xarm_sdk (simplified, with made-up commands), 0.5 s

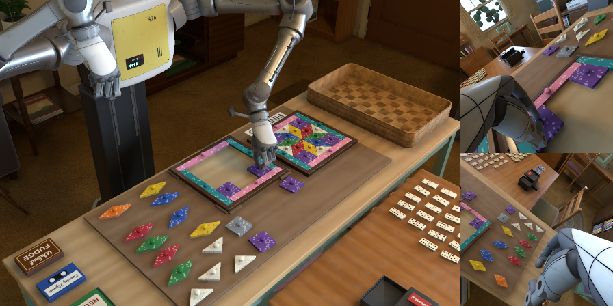R 445 -352 452, -37 0 -93, 93 0 -37, 11, tips 17 31 122, 18 70 123, 7 47 80, -10 44 71. L 576 101 35, 3 -13 -99, -94 33 -7, 0, tips 18 -40 122, 19 -62 124, 7 -47 74, -11 -45 66. Base. Camera 1460 -906 1092, -57 56 -60, 70 71 0
right.set_servo_cartesian([445.1, -352.0, 452.1, -158.0, 0.3, 90.0])
right.set_gripper_position(88)
right.move_thumb(16.6, 31.5, 122.0)
right.move_index(17.9, 70.1, 123.5)
right.move_middle(6.6, 46.8, 80.4)
right.move_ring(-10.3, 43.8, 71.3)
left.set_servo_cartesian([575.5, 100.9, 35.5, -175.7, -6.2, -109.9])
left.set_gripper_position(0)
left.move_thumb(17.9, -39.9, 122.5)
left.move_index(18.8, -61.9, 123.9)
left.move_middle(7.1, -47.3, 73.9)
left.move_ring(-11.1, -44.9, 65.5)
base.move(0.0, 0.0, 0.0)

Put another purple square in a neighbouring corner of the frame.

right.set_servo_cartesian([444.8, -352.0, 452.2, -158.0, 0.3, 90.0])
right.set_gripper_position(89)
right.move_thumb(16.3, 31.1, 121.8)
right.move_index(17.3, 70.4, 123.5)
right.move_middle(6.4, 46.8, 80.8)
right.move_ring(-10.3, 43.8, 71.2)
left.set_servo_cartesian([578.5, 103.8, 34.6, -175.7, -6.2, -109.9])
left.move_thumb(17.9, -38.7, 122.4)
left.move_index(18.8, -62.8, 123.8)
left.move_middle(7.0, -47.3, 74.5)
left.move_ring(-11.1, -44.9, 65.4)
base.move(0.0, -0.1, 0.0)
